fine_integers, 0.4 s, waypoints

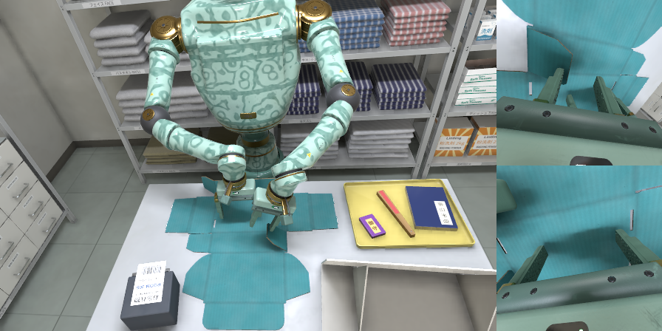R 494 -26 29, 10 0 -99, 1 -100 1, 110. L 569 48 67, 2 -39 -92, 0 -92 39, 50. Base. Camera 1160 119 827, -74 -11 -66, -4 99 -11
49368,-2606,2873,31327,151,1570,11000,56948,4750,6659,27364,80,239,4973,0,0,0

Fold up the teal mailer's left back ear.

47721,-4160,9382,31016,4361,1337,7000,56037,5211,10160,28252,-12,-20,4968,-6,1,-2
